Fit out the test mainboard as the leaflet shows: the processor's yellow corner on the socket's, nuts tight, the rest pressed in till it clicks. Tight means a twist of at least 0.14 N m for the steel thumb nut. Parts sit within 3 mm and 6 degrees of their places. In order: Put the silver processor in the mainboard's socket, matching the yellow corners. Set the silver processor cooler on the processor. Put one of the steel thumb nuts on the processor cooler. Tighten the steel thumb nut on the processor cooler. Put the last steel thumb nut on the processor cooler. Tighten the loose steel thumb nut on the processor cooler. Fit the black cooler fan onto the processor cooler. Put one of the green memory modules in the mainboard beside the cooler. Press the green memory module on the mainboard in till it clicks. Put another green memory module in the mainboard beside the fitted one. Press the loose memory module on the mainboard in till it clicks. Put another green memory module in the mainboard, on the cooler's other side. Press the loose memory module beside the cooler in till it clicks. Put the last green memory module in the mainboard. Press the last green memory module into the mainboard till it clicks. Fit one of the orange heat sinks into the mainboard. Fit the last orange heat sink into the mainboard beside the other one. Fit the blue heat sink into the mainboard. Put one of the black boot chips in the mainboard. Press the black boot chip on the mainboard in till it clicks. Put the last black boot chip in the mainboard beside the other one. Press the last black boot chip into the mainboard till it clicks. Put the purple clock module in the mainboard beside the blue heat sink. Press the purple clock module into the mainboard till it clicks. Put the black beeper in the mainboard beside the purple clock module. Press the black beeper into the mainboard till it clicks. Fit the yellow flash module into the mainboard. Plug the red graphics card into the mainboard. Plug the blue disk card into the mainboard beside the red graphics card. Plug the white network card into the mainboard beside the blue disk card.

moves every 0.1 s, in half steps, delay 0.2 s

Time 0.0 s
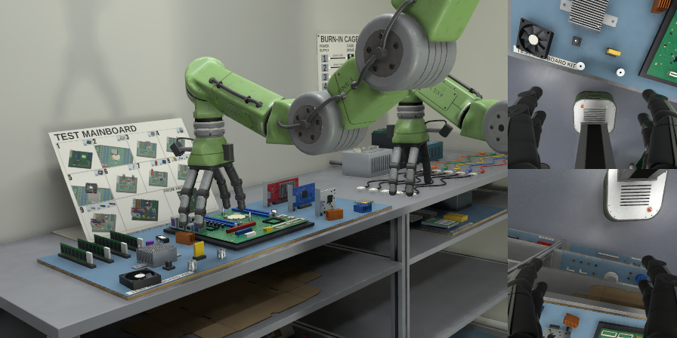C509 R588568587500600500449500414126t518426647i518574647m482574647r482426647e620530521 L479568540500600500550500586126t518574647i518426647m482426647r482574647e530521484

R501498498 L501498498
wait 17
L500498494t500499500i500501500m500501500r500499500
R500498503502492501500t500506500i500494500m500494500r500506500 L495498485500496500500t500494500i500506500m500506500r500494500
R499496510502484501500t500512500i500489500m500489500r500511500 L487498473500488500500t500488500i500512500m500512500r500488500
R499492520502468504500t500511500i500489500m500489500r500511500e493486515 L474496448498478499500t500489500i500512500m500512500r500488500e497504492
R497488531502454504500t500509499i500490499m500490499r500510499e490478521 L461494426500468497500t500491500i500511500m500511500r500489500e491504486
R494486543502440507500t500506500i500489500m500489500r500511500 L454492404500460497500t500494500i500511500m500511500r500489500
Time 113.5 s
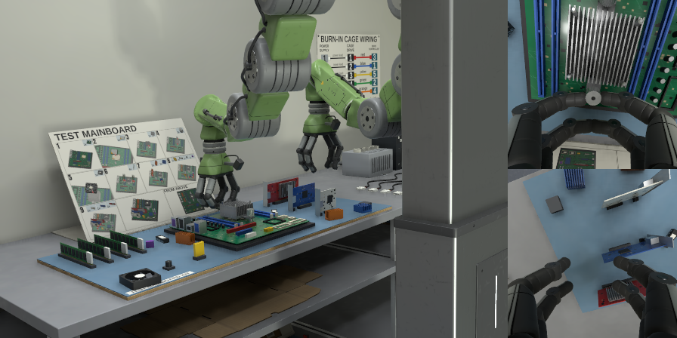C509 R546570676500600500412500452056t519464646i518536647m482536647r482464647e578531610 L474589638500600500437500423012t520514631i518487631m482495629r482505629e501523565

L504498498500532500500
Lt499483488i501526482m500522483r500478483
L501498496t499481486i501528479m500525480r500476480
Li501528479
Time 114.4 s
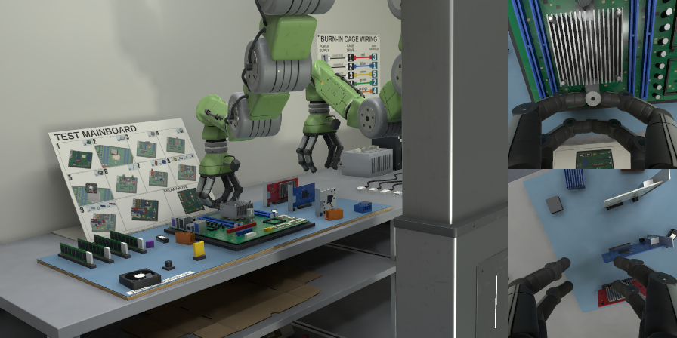C509 R546570676500600500412500452056t519464646i518536647m482536647r482464647e578531610 L475589639500600500419500442011t519514631i518487631m482495629r482505629e502523566

hold
Lt502485490i501522486m500519486r500480486
L498498496500498500500t501495497i500509496m500508496r500492496
L498498496500496500500t500501500i500501500m500501500r500500501
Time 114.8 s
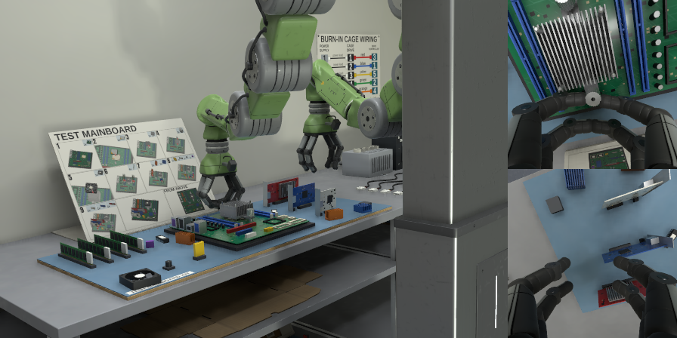C509 R546570676500600500412500452056t519464646i518536647m482536647r482464647e578531610 L476589639500600500412500453011t516514630i518487630m482495629r482505629e502523566

L500498494500494500500t499502500i500499500m500499500r500501500
L497498494501486501500t500502500i500498500m500499499r500502499
L496500493501472501500t500502500i500498500m500498499r500502499
L494498492500448500500t500506500i500495500m500493500r500506500
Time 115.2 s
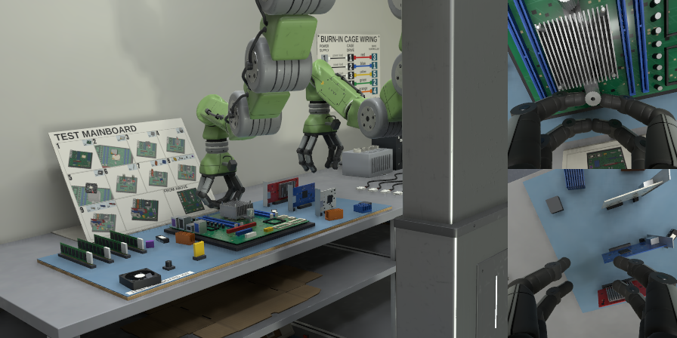C509 R546570676500600500412500452056t519464646i518536647m482536647r482464647e578531610 L476589639500600500413500450014t517515631i518485631m482494630r482507630e502523566

L493498490500432500500t500506500i500493499m500488500r500512500
L493498490500436500500t501503500i500495499m500489501r500511501
L496500490500452500500t501500500i500499500
L498498493501472499500i500501500
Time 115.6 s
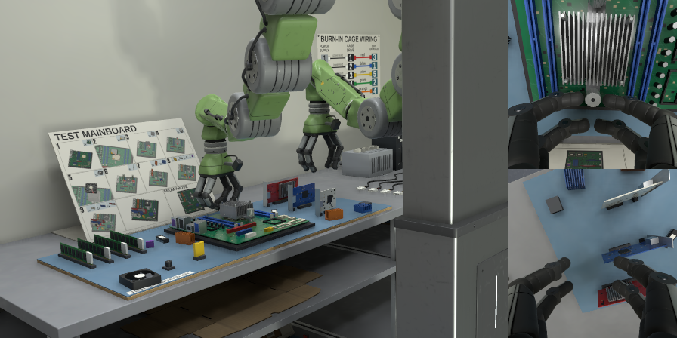C509 R546570676500600500412500452056t519464646i518536647m482536647r482464647e578531610 L475589638500600500434500425024t517520631i518481631m482487630r482512630e501523565

Lm500498500
hold
hold
hold
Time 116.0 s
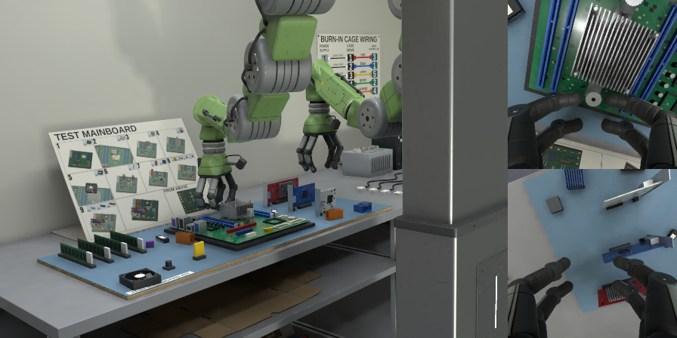C509 R546570676500600500412500452056t519464646i518536647m482536647r482464647e578531610 L474589637500600500453500411025t518521631i518479631m482480630r482520630e501524565

hold
hold
L501498496
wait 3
Lt500495500i500505500m500505500r500495500
hold
Lt500495500i500505500r500495500
Lt500497500i500505500m500505500r500495500
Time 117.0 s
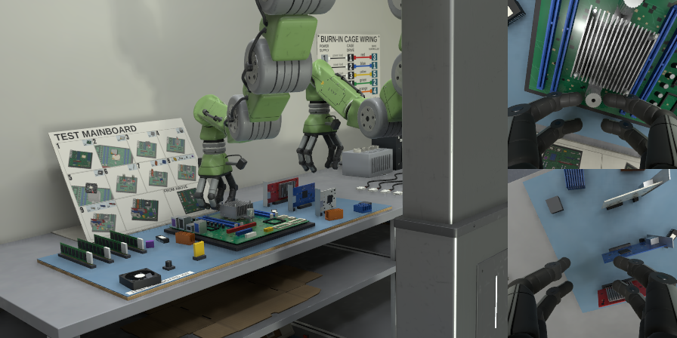C509 R546570676500600500412500452056t519464646i518536647m482536647r482464647e578531610 L474589637500600500453500412021t518518631i518481631m482482630r482518630e501524564

Lt500502500i500505500m500505500r500495500
Li500501500m500505500r500495500
Li500500499m500505500r500495500
Lm500505500r500495500
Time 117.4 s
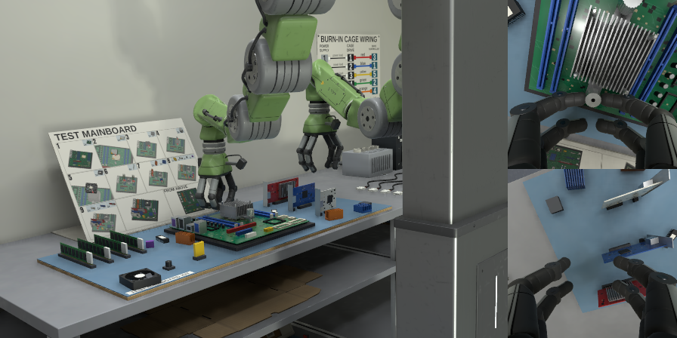C509 R546570676500600500412500452056t519464646i518536647m482536647r482464647e578531610 L474589637500600500453500412015t518517631i518486631m482487630r482512630e501524564

Lm500505500r500495500
Lm500505500r500496500
Lt500494498i500506497m500505497r500495497
Lt500487493i500517490m500514489r500485489
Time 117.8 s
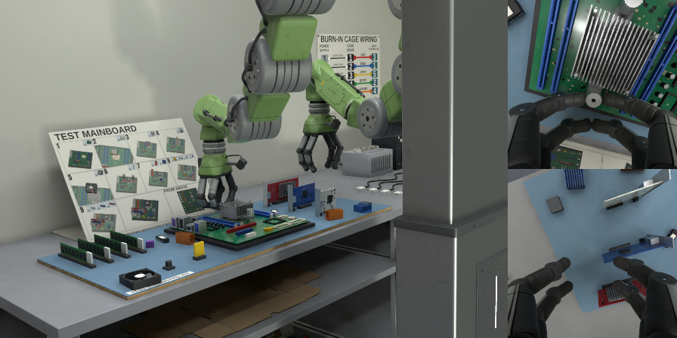C509 R546570676500600500412500452056t519464646i518536647m482536647r482464647e578531610 L474589637500600500453500412017t518518631i518485630m482493631r482507631e501524564

Lt500481488i500525482m500522480r500477480
Lt501482488i500526481m500524480r500476479
L500496497500504500500t501481488i500527480m500524481r500476480
L501496499500510500500
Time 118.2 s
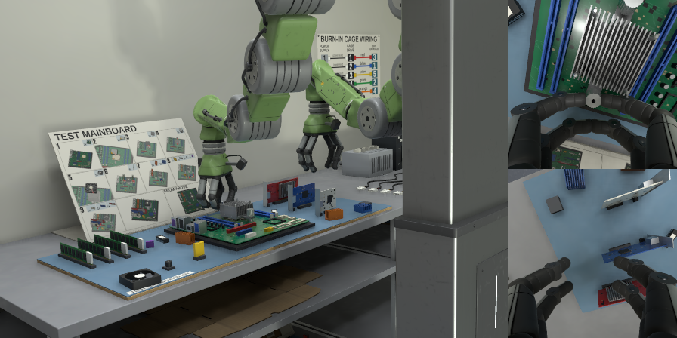C509 R546570676500600500412500452056t519464646i518536647m482536647r482464647e578531610 L474589637500600500453500412012t517514630i518487630m482494629r482505629e501524564

L501496499500520500500i500528480
L503498500500530500500
L503498500500528500500
L503498497500516500500
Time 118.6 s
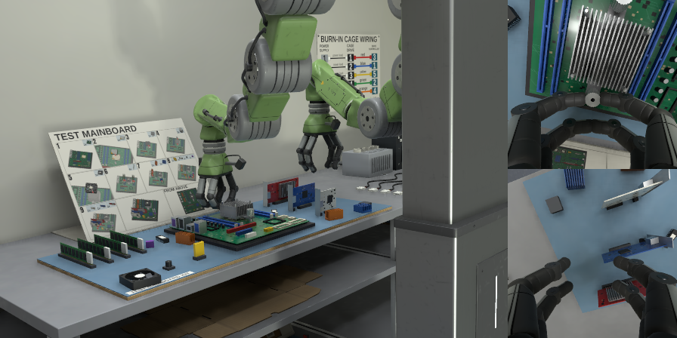C509 R546570676500600500412500452056t519464646i518536647m482536647r482464647e578531610 L474589638500600500445500417012t519514631i518486631m482495629r482505629e501524565

hold
L501498496
hold
L503498497500514500500
L506498500500534500500
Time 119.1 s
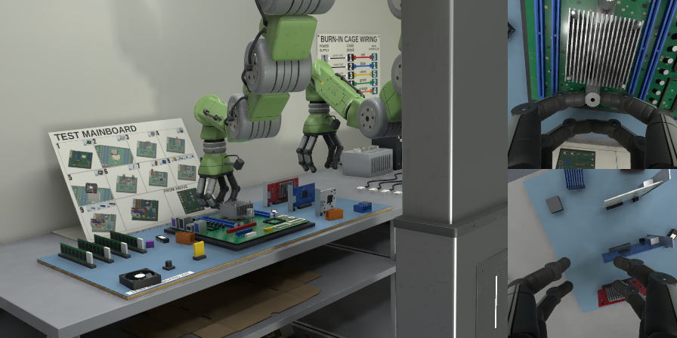C509 R546570676500600500412500452056t519464646i518536647m482536647r482464647e578531610 L475589638500600500437500422012t519514631i518486631m482495629r482505629e501524565

L506498500500538500500
L504498498501524501500
Li501529478
hold
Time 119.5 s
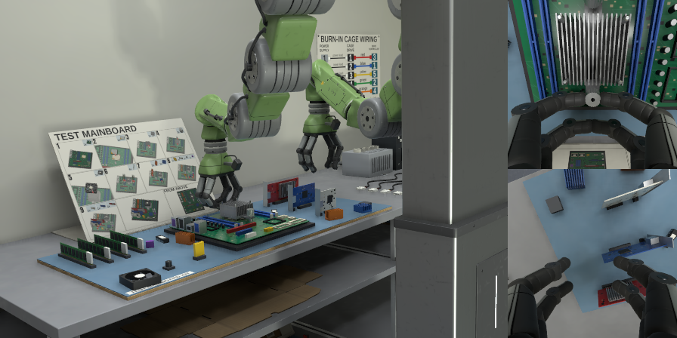C509 R546570676500600500412500452056t519464646i518536647m482536647r482464647e578531610 L475589638500600500425500434012t519514631i518486631m482495629r482505629e501523565

hold
L504498496499524501500
L507498498499542501500
L506500497499536499500
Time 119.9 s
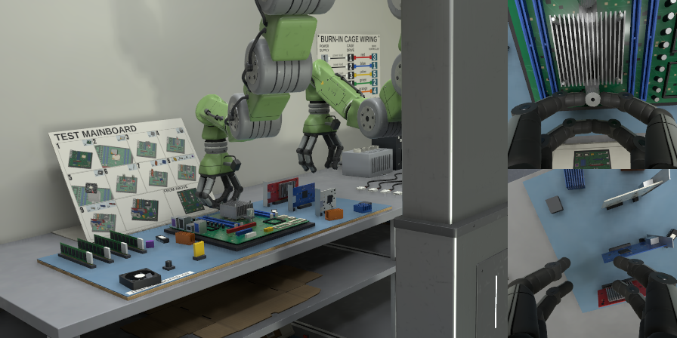C509 R546570676500600500412500452056t519464646i518536647m482536647r482464647e578531610 L475589639500600501423500436012t519514631i518486631m482495629r482505629e502524565

Li501529478
L501498493500504500500i501529478
Li501529478
L501498496500500500500i502529478
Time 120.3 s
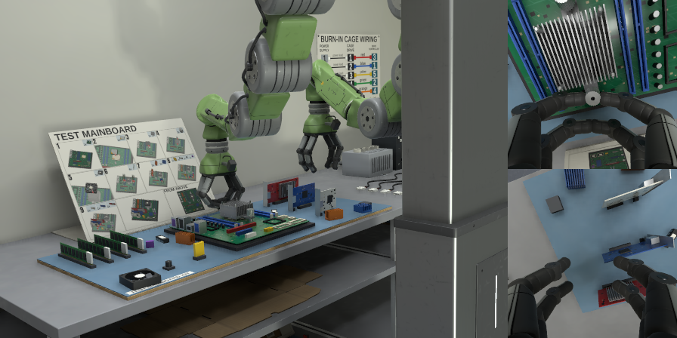C509 R546570676500600500412500452056t519464646i518536647m482536647r482464647e578531609 L476589639500600500412500453012t519514631i518486631m482495629r482505629e502523566

Li502529478
Li502529478
Li502529478
L500498497500500500500i502529478
Li502529478
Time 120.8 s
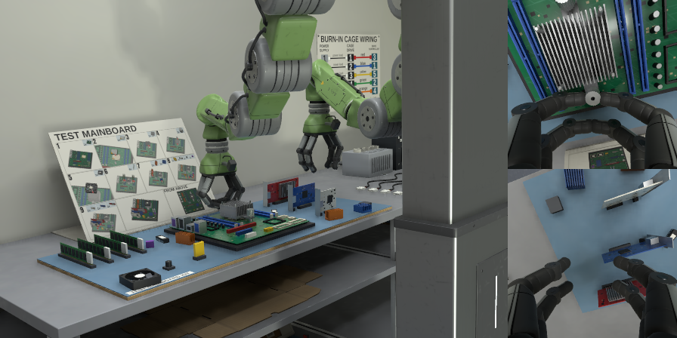C509 R546570676500600500412500452056t519464646i518536647m482536647r482464647e578531609 L476589639500600500412500453012t519514631i518486631m482495629r482505629e502523566

hold
Lm500523481r500477480
Lt499482487i500528479m500521482r500478481
L501498496t499491495i500515492m500510493r500490493
L501498493501500501500t501500500i500501500m500498500r500502500
L501498493501498501500t500501500i500499500m500496500r500504500
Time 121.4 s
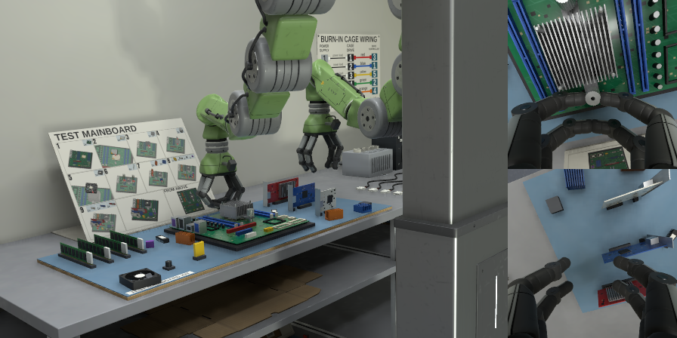C509 R546570676500600500412500452056t519464646i518536647m482536647r482464647e578531610 L476589639500600500412500453012t519514631i518486631m482495628r482505629e502522566

L501500493500496500500t500502500i500498500m500495500r500505500
L500500492500488500500t500502499i500498499m500496500r500504500
L498500493500478500500t500503499i500497499m500496500r500504500
L494498492500458500500t500508499i500492499m500489501r500512501
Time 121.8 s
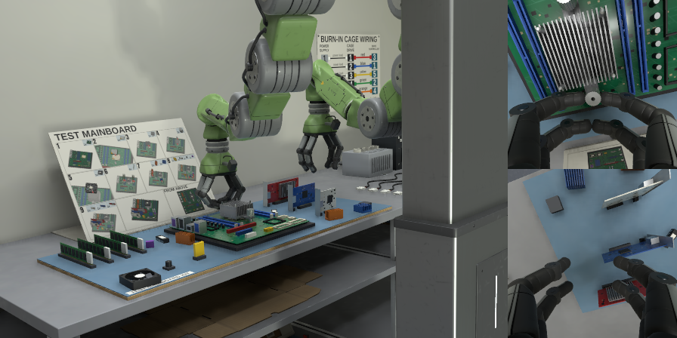C509 R546570676500600500412500452056t519464646i518536647m482536647r482464647e578531610 L476589639500600500413500451015t519516631i518484631m482491629r482508629e502523566

L491498492500436500500t500505500i500494500
L493498490500432500500t500501500i500498500m500492501
L496498490500444500500m500497501r500503501
L497498492500464500500t499498500i500502500
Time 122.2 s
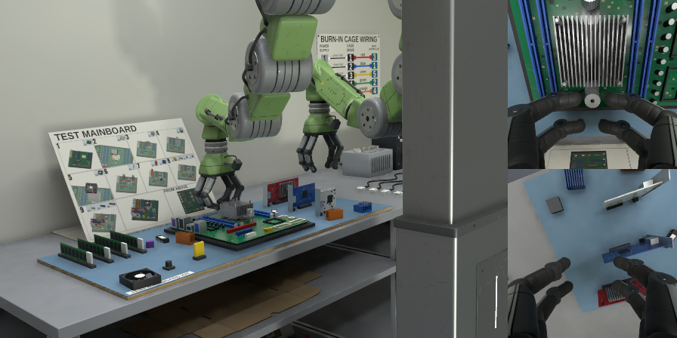C509 R546570676500600500412500452056t519464646i518536647m482536647r482464647e578531610 L475589638500600500430500428028t519522630i518478630m482482629r482518630e502524565

hold
hold
hold
L500498497t500495500i500505500m500505500r500495500
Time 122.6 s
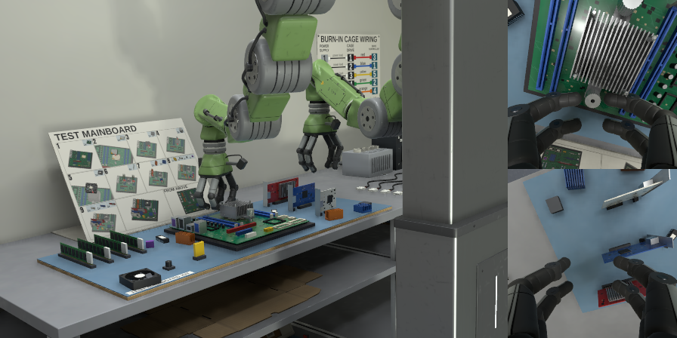C509 R546570676500600500412500452056t519464646i518536647m482536647r482464647e578531610 L474589637500600499453499412025t518520631i518479630m482479630r482521631e501524564

hold
Li500505500r500495500
Lt500497500i500505500m500505500r500495500
Li500505500m500505500r500495500
Lt500503500i500500499r500495500
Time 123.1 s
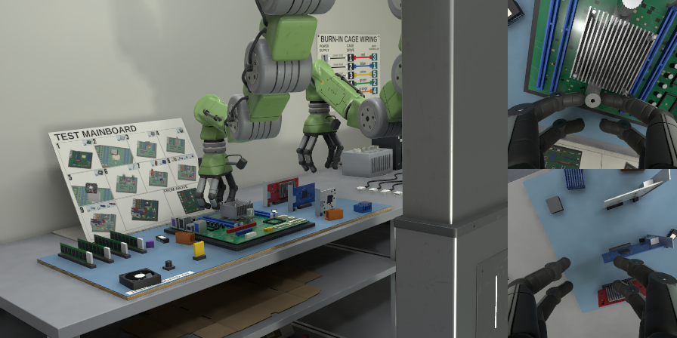C509 R546570676500600500412500452056t519464646i518536647m482536647r482464647e578531610 L474589637500600499453499412016t518516631i518484631m482483630r482517631e501524565

Li500499499m500505500r500495500
Lm500505500r500495500
Lm500505500r500495500
Lm500505500r500495500
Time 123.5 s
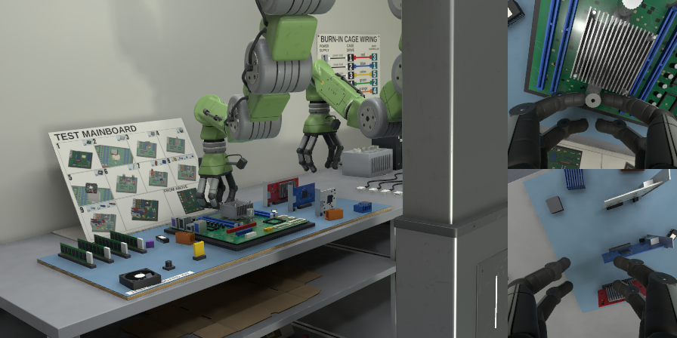C509 R546570676500600500412500452056t519464646i518536647m482536647r482464647e578531610 L474589637500600499453499412017t518517631i518485631m482488630r482511631e501524565

Lt500497500m500501500r500499500
Lt500489495i500512494m500511493r500489492
Lt500483490i500522486m500520484r500480483
Lt500481487i500527480m500525479r500475478
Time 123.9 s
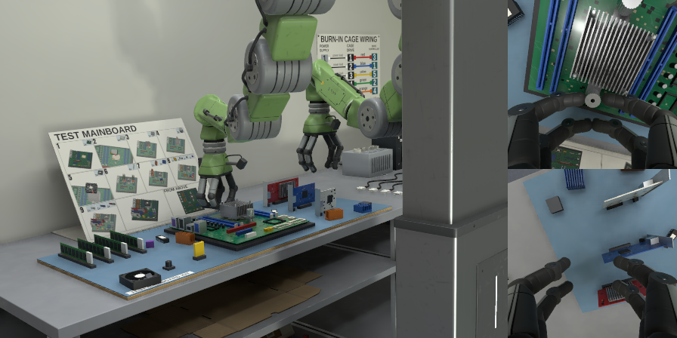C509 R546570676500600500412500452056t519464646i518536647m482536647r482464647e578531610 L474589637500600499453499412018t518518631i518484630m482493631r482507631e501524565

L500498497503504500500t500483489i500526482m500524481r500476481
L500496500503510500500t501482488i500527481
L501496501500520500500t501482489r500475481
L503498503500532500500
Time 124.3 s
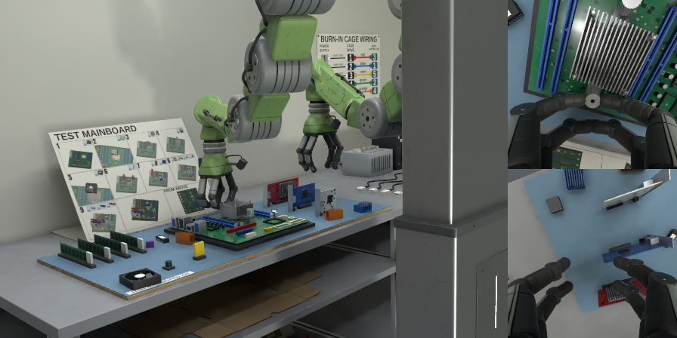C509 R546570676500600500412500452056t519464646i518536647m482536647r482464647e578531610 L474589637500600500452500412011t517513629i518486629m482495628r482505629e501525564

L503498500500528500500
hold
hold
L501498499500506500500
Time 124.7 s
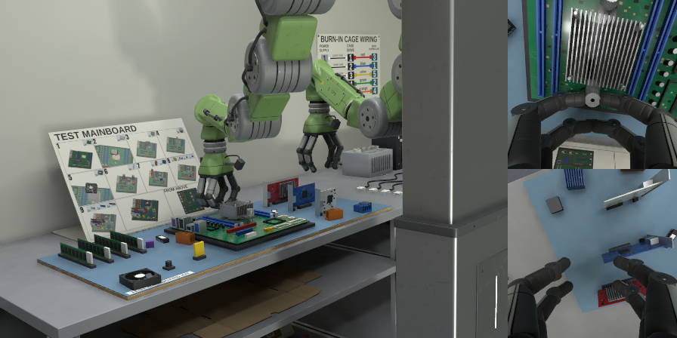C509 R546570676500600500412500452056t519464646i518536647m482536647r482464647e578531610 L475589638500600500438500422011t518513630i518486630m482495629r482505629e501524565

L503498500500524500500
L504498501500540500500
L504498501500532500500
hold
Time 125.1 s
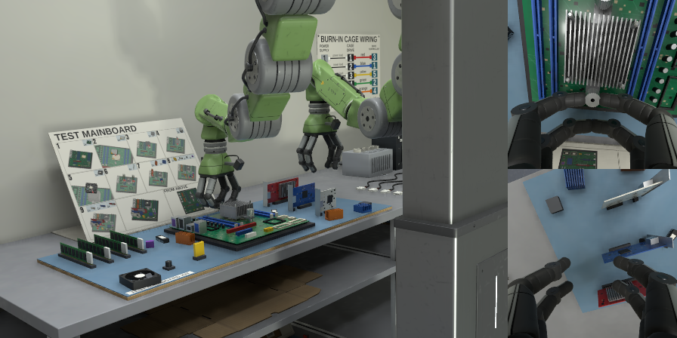C509 R546570676500600500412500452056t519464646i518536647m482536647r482464647e578531610 L475589638500600500432500427011t518513630i518486630m482495629r482505629e502524565

L500498497500504500500
hold
L500500497500506500500
L504500498500524500500
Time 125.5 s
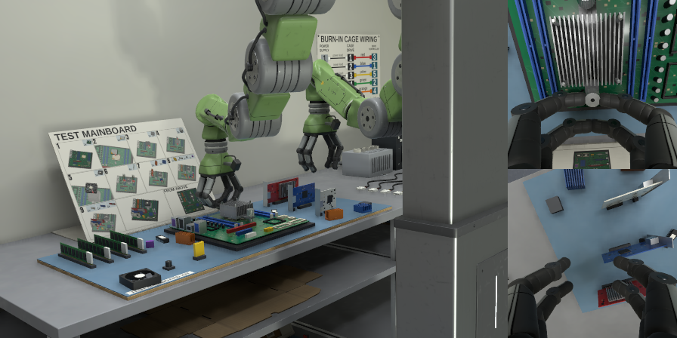C509 R546570676500600500412500452056t519464646i518536647m482536647r482464647e578531610 L475589638500600500423500436011t518513631i518486630m482495629r482505629e502523565

L506498500500540500500
L506500500500534500500
hold
hold
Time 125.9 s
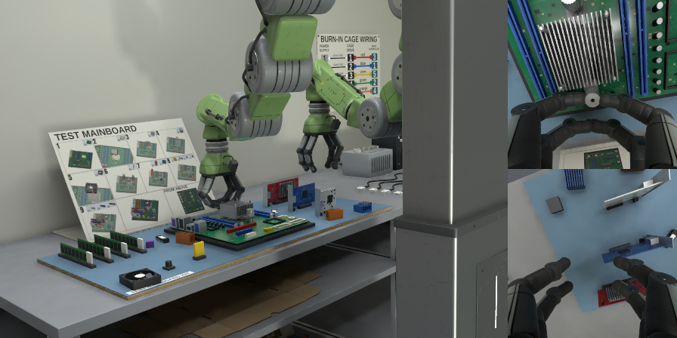C509 R546570676500600500412500452056t519464646i518536647m482536647r482464647e578531610 L476589639500600500413500451012t518513631i518486631m482495629r482505629e502523566

hold
Lt500490494i500516491m500514491r500486491
Lt500500501i500501500m500501500r500499500
Lt500501500i500499500m500499500r500501500
L500500497t500502500i500498500m500499500r500501500
Lt500502499i500498500m500499499r500501499
